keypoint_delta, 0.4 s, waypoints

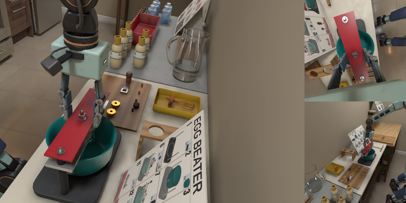R -105 394 449, 0 100 0, -99 0 16, 57. Base. Camera 1380, 9 59 80, 99 -15 0

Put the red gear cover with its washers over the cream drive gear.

R498502500492500502510500499 B500500500
